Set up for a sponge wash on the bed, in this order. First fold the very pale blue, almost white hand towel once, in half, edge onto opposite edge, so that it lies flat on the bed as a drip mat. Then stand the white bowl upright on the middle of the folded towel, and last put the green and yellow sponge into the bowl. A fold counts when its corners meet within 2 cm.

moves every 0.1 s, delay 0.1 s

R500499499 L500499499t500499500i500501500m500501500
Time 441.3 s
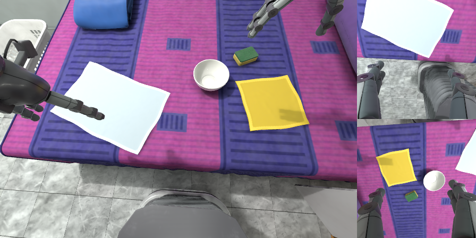C570 R559562324500600500400500508126t500425646i512574647m488574647e626519255 L434576283500600500600500492126t500575645i512426647m488426647e353532238

L494503502500493500500t500494500i500506500m500506500
L483510507500482500500t500488500i500512500m500512500
L475517511500473499500t500488500i500512500m500512500
L470520513500468499500t500490500i500511500m500511500
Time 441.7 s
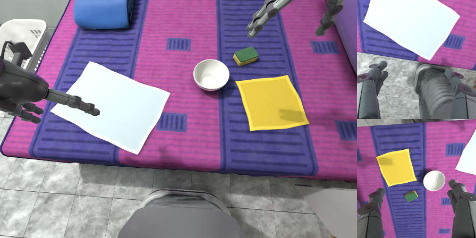C570 R559562324500600500400500508126t500425646i512574647m488574647e626519255 L430579285500600500600500508115t500567646i512435647m488435647e352534236

L469521513500466500500t500493500i500511500m500511500
L469520514499466500500t500495500i500511500m500511500
L468521514499465500500t500495500i500511500m500511500
L469521514500466500500t500494500i500511500m500511500
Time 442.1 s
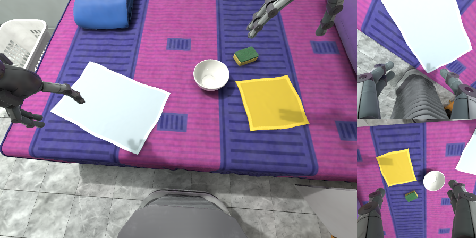C570 R559562324500600500400500508126t500425646i512574647m488574647e626519255 L417589291502600499584499554093t500558646i512448647m488448647e350540227

L469520513500466500500t500493500i500511500m500511500
L469520513499466500500t500492500i500511500m500511500
L469520513499467500500t500491500i500512500m500512500
L469521514499467500500t500491500i500505500m500505500
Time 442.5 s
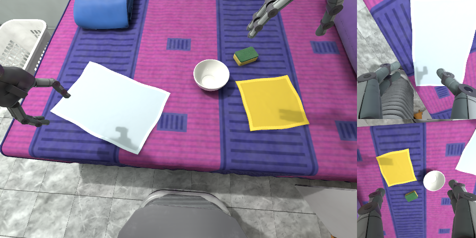C570 R559562324500600500400500508126t500425646i512574647m488574647e626519255 L404598298503600498548500588073t500550646i512460647m488460647e349542221

L469521514499466500500t500491500i500505500m500505500e501503500
L469521514499465500500t500491500i500504500m500504500e501503503
L469520514499466500500t500490500e501501505
L470519513499467500500t500494499i500507499m500507499e501499507
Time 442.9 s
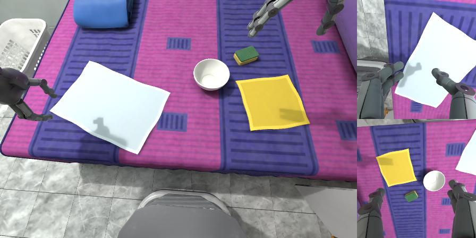C570 R559562324500600500400500508126t500425646i512574647m488574647e626519255 L390607304504600498499502600056t500539646i512467647m488466647e349543219

L470519513499467501500t500498500i500501500m500501500e501499509
L469520514499466501500t500496499i500503499m500503499
L469520515499466500500t500498500i500498500m500498500
R501498499 L470520513498467500500
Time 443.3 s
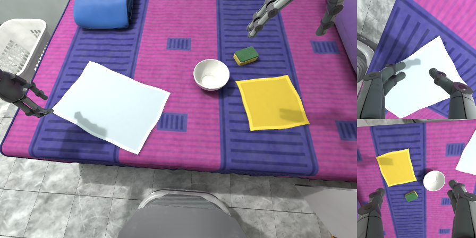C570 R559562324500600500400500508126t500425646i512574647m488574647e626519255 L377617310505600498452505588047t500534645i512470646m488470646e349543221

L470520513498467500500
L469520514498466501500
L472519513499469501500
L477515510499474500500
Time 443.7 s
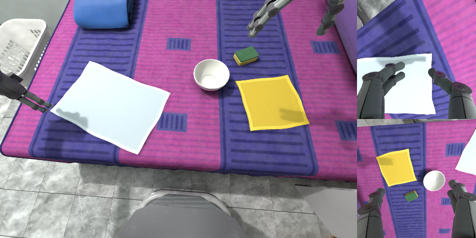C570 R559562324500600500400500508126t500425646i512574647m488574647e626519255 L364626317506600497416507555047t500533645i512469646m488469646e350543227

L484510506499482500500
L493503502500491501500
L499498500
hold
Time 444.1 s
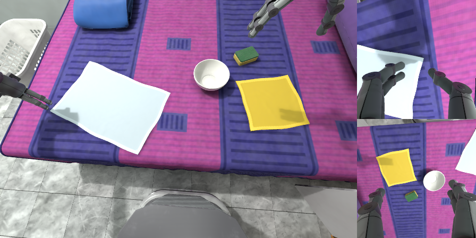C570 R559562324500600500400500508126t500425646i512574647m488574647e626519255 L359630319507600497406507535047t500533646i512468646m488468646e351543231

hold
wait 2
L502496499
hold
hold
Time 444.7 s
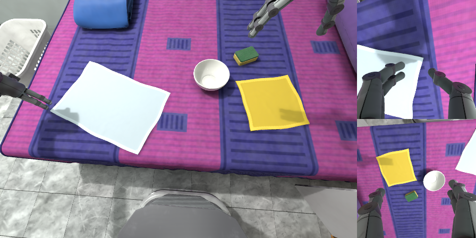C570 R559562324500600500400500508126t500425646i512574647m488574647e626519255 L359630319506600497407507535047t500533646i512468646m488468646e351542230

hold
L503509498500502500500
L504519497500504500500
L504524497500504500500
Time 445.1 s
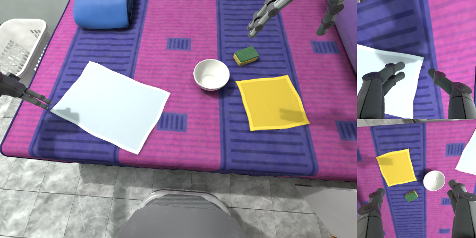C570 R559562324500600500400500508126t500425646i512574647m488574647e626519255 L359631319506600497407507536047t500533646i512468646m488468646e351543231

L502522498
L501517498
L501512499
L501509499
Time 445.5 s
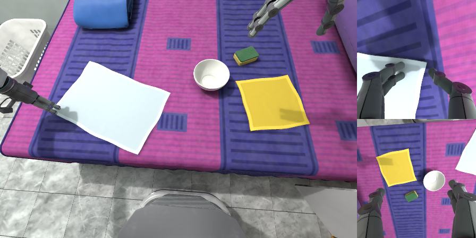C570 R559562324500600500400500508126t500425646i512574647m488574647e626519255 L360641318506600497408507539047t500533646i512468646m488468646e351543234

L501507500
L501503499
hold
hold
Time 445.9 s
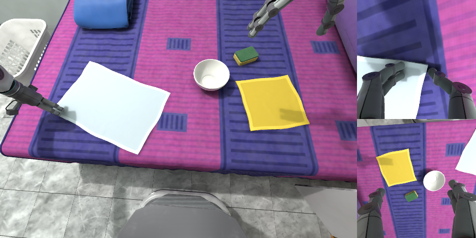C570 R559562324500600500400500508126t500425646i512574647m488574647e626519255 L360645319506600497408507539047t500533646i512468646m488468646e352544235

hold
hold
L500500500
L500501499
hold
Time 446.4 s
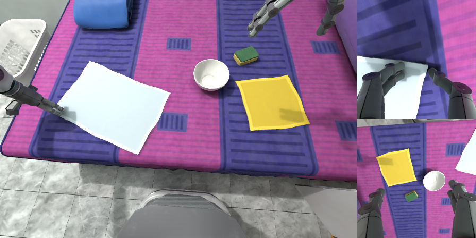C570 R559562324500600500400500508126t500425646i512574647m488574647e626519255 L360645319506600497408507539047t500533645i512468646m488468646e352544235

L501500499t500501500
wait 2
L502500498t500496500i500505500m500505500
L503501498
L504501497
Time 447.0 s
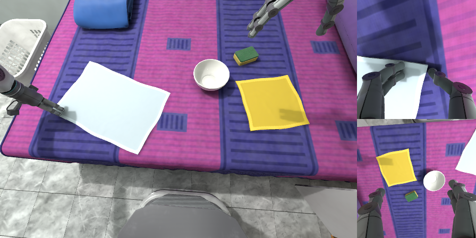C570 R559562324500600500400500508126t500425646i512574647m488574647e626519255 L360645319506600497408506539047t500533645i512469646m488469646e352544236

L505501497t500495500i500505500m500505500
L505500497i500505500m500505500
L505500497i500505500m500505500
L505500497t500495500i500505500m500505500
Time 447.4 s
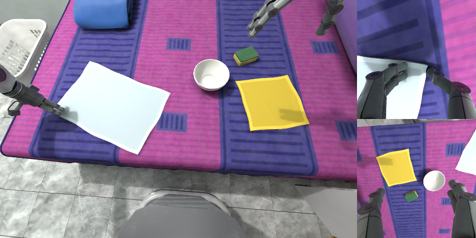C570 R559562324500600500400500508126t500425646i512574647m488574647e626519255 L361645318506600498408506539038t500530645i512475646m488475646e352544235

L505500497i500505500m500505500
L504500497t500496500i500504500m500504500
L504500497t500495500i500504500m500504500
L505500497i500504500m500504500
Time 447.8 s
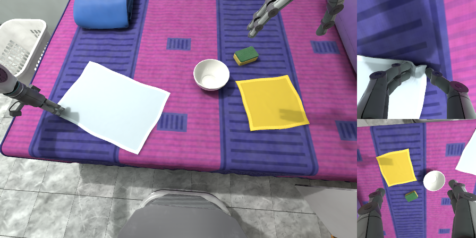C570 R559562324500600500400500508126t500425646i512574647m488574647e626519255 L363645318506600498408506539029t500526645i512480646m488481646e352544235

L505500497t500496500i500504500m500504500
L504500497t500496500i500504500m500504500
L504500497t500496500i500504500m500504500
L505500497t500496500m500504500
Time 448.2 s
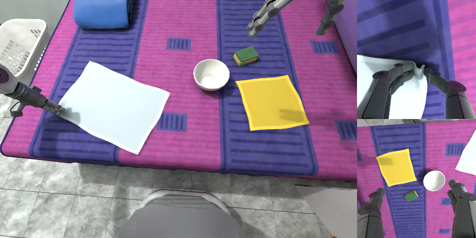C570 R559562324500600500400500508126t500425646i512574647m488574647e626519255 L364645317506600497408506539020t500522645i512485646m488486646e351544234

L505500497t500496501i500503501m500504501
Lt500496500i500503501m500503501
Lt500495500i500503501m500503501
Lt500494499i500504500m500505500
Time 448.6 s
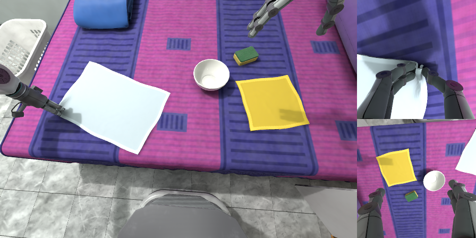C570 R559562324500600500400500508126t500425646i512574647m488574647e626519255 L365645317506600498408506539011t500519646i512490646m488491646e351544234

Lt500495500i500505500m500505500
Lt500495500i500505500m500505500
Lt500495500i500505500m500506500
Lt500494500i500506500m500507500
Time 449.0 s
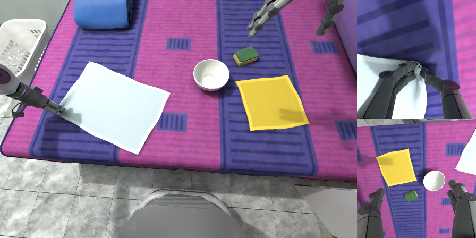C570 R559562324500600500400500508126t500425646i512574647m488574647e626519255 L366645317506600497408507539004t500514646i512493647m488493647e351544234

Lt500496499i500502499m500502499
L501496498t500489496i500509497m500509496
L504488496t500479490i500517492m500517491
L507480495501500501500t500471483i500524487m500524487
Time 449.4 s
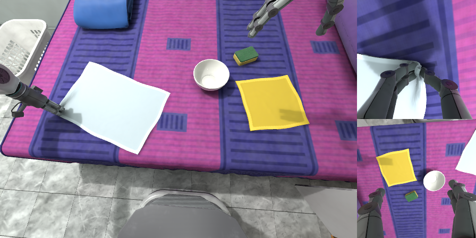C570 R559562324500600500400500508126t500425646i512574647m488574647e626519255 L366645316506600497408507539002t500513647i512493648m488494648e351544234

L508476495m500524487
L508477495
L508480495500500501500
L506485497
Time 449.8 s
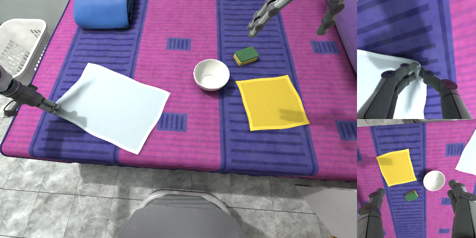C570 R559562324500600500400500508126t500425646i512574647m488574647e626519255 L369637315506600498408506539000t500511646i512495647m488496647e350543229

hold
hold
hold
hold
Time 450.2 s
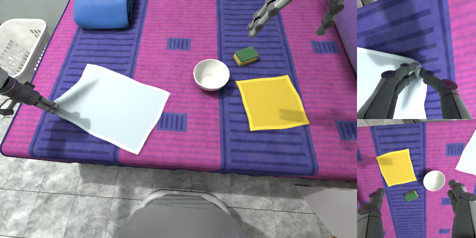C570 R559562324500600500400500508126t500425646i512574647m488574647e626519255 L370633314505600498408505539000t500511646i512495647m488496647e350543227

L508487495500501500500
L517475491500502501500
L525466487500503501500
L529465484500504501500
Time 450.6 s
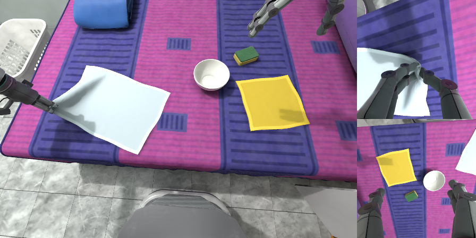C570 R559562324500600500400500508126t500425646i512574647m488574647e626519255 L374627312504600498409505541000t500511646i512495647m488496647e350543225

L533468482500504500500
L537473481500504500500
L540479479500503501500e501502497
L542485478500503501500e501502501
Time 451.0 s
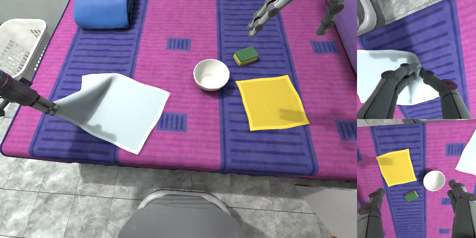C570 R559562324500600500400500508126t500425646i512574647m488574647e626519255 L389615304503600499411504546000t500511646i512495647m488496647e349542219

L543491477500504500500e501501505
L544496477500504500500e500498508
L543503476500503500500
L544507477500503501500
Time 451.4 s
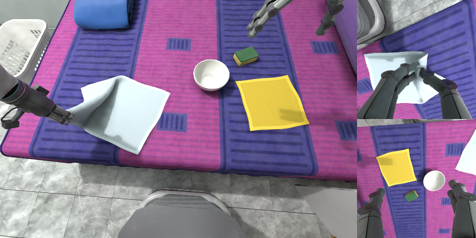C570 R559562324500600500400500508126t500425646i512574647m488574647e626519255 L406613295502600499414502550000t500511646i512495647m488496647e349543219

L543511478500504501500
L541515479500504500500
L537518480500503500500
L532519482500503500500
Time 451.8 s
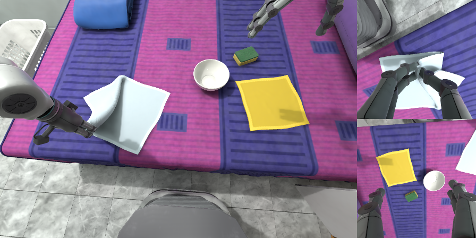C570 R559562324500600500400500508126t500425646i512574647m488574647e626519255 L423618285501600499416501555000t500511646i512495647m488496647e350542227

L527520485500503500500
L522520489500502500500e507498530
L519521490501502500500
L517521491501503500500
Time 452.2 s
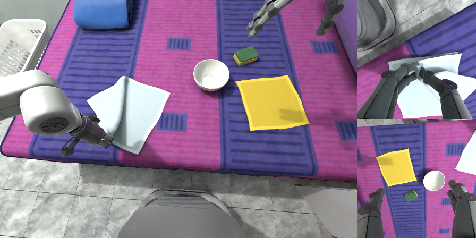C570 R559562324500600500400500508126t500425646i512574647m488574647e626518255 L434627279500600499418501558000t500511646i512495647m488496647e353542239

L517523490500503500500
L517524490500502500500
L516522491500502500500
L513518493
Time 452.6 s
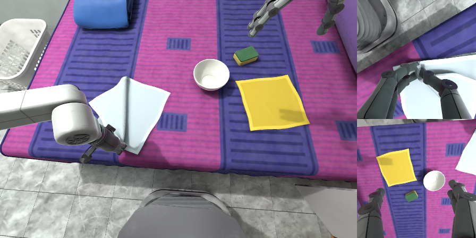C570 R559562324500600500400500508126t500425646i512574647m488574647e626518255 L441638275500600499420500560000t500511646i512495647m488496647e357543250

L508511495501501500500
hold
hold
hold
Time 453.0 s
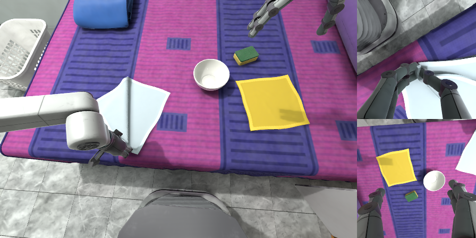C570 R559562324500600500400500508126t500425646i512574647m488574647e626518255 L444642274500600500421500562000t500511646i512495647m488496647e360545255

hold
hold
L500499500
L499499500
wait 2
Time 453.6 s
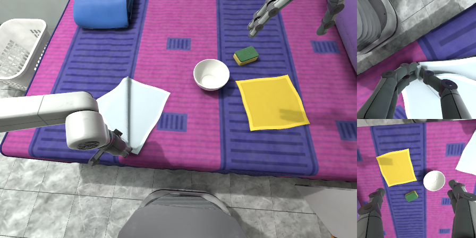C570 R559562324500600500400500508126t500425646i512574647m488574647e626519255 L444642274500600500421500562000t500511646i512495647m488496647e360545255

hold
L501499499t500476487i500518490m500518490
Lt500494495i500500497m500500497
L502499499t500514499i500481499m500482499
L504498498t500522500i500479500m500475500
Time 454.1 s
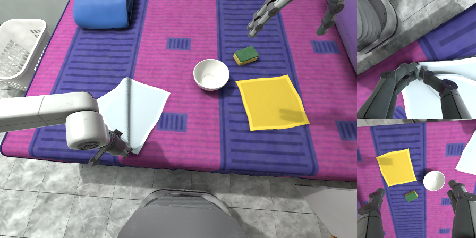C570 R559562324500600500400500508126t500425646i512574647m488574647e626519255 L444642274500600500421500561000t500511645i512494646m488495646e360545255

L512498494t500525500i500473500m500471500
L521498491t500514500i500483500m500482500e517501526
L526499489t500505500i500491500m500492500
L527498489t500499500i500498500
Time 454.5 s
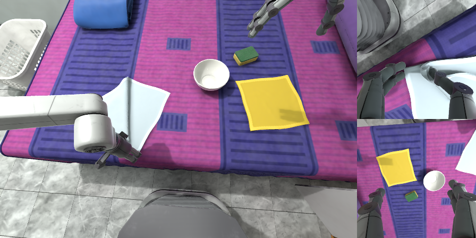C570 R559562324500600500400500508126t500425646i512574647m488574647e626519255 L450642272500600500421500562049t500534645i512468646m488468646e363546261

L527497488
L526493489t500499500m500501500
L517479493500500500500e513495515
L505466499500498500500e499486501
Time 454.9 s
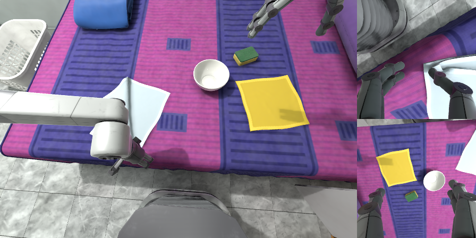C570 R559562324500600500400500508126t500425646i512574647m488574647e626519255 L461640267500600500421500562049t500533645i512468646m488468647e373548272

L487467513500490499500e482483480
L472477526500481499500
L461488537501475499500
L456496541501472498500
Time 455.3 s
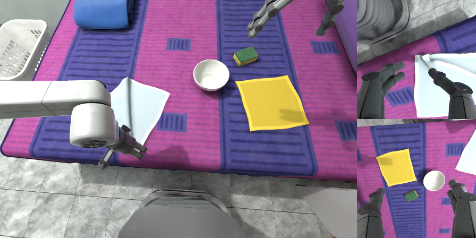C570 R559562324500600500400500508126t500425646i512574647m488574647e626519255 L454629275501600501411500546048t500533645i512468646m488468647e366542266

L453499543501471498500
L453499543501470498500
L454499543501471498500
L454499543500471498500
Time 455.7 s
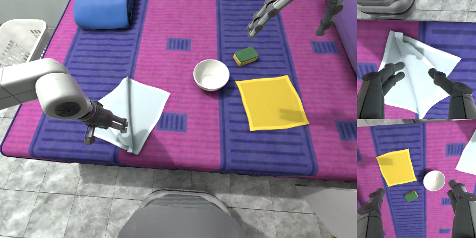C570 R559562324500600500400500508126t500425646i512574647m488574647e626519255 L435629294503600502400503504048t500533645i512468646m488468647e356542248

L455499542500471498500
L455499542500471498500
L456499541500472498500e500497502
L458499539500473498500
